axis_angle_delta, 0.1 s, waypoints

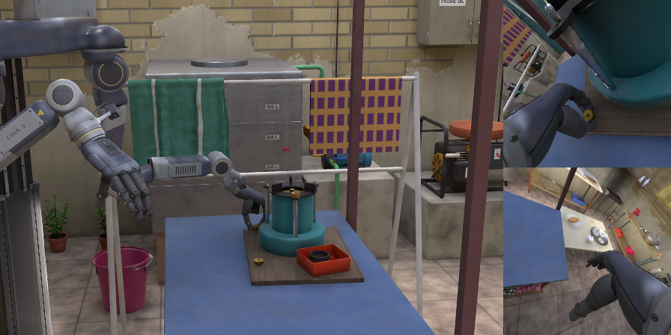R 463 -204 331, 0 0 -100, 100 0 0, 96, tips 15 -12 123, 21 106 124, 4 106 125, -13 107 122, -28 104 102. L 360 536 39, 0 0 -100, -57 -82 0, 17, tips 15 -30 124, 24 -61 125, 7 -64 125, -10 -40 59, -21 -40 54. Base. Camera 1268 -1162 735, -46 85 -26, 88 48 -1

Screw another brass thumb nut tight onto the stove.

right position: 0.0 0.0 0.0; rotation: 0.18 -0.98 -0.02 0.1
left position: 0.0 0.0 1.2; gripper: 0.3; thumb: 0.1 -0.8 -0.2; index: -0.1 0.4 -0.1; middle: 0.0 0.4 -0.2; ring: 0.0 0.0 -0.1; little: 0.0 0.0 -0.1
base: 0.0 0.0 0.0
